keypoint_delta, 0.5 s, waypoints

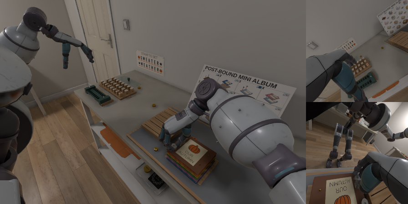R 74 483 410, -2 100 0, -99 -2 -10, 11, tips 15 43 151, 35 72 153, 8 76 154. L -423 269 822, 0 100 0, -76 0 -65, 119, tips 21 14 152, 30 -130 154, 6 -130 154. Base. Camera 1353, -2 55 83, 100 3 0

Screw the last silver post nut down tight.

R501504500488500495510500509t516533487i496486494m500481491 L500501501 B500500500
